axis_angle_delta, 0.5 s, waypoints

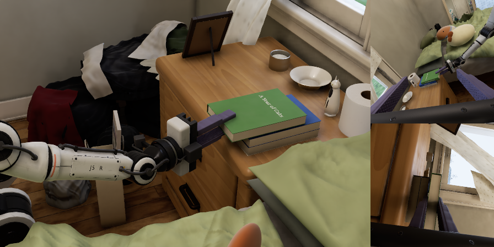R 661 -262 64, 95 30 0, 0 0 100, 23. L 469 167 384, 30 -91 -28, -91 -19 -37, 128. Camera 198 -1081 717, 32 75 -58, 92 -39 1

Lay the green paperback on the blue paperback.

right position: 0.0 -0.1 -0.4; rotation: 0.11 -0.98 -0.14 0.3; gripper: 0.0
left position: 0.0 0.0 0.0
